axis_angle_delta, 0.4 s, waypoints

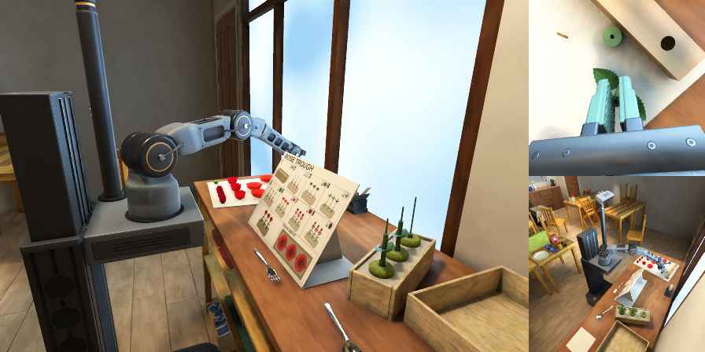R 678 349 73, 35 36 -87, 72 -70 0, 10. Base. Camera 59 -864 500, 34 89 -28, 93 -36 0

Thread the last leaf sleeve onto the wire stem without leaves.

position: 0.0 -0.8 3.7; rotation: -0.04 0.14 -0.99 0.5; gripper: 0.0
base: 0.0 0.0 0.0
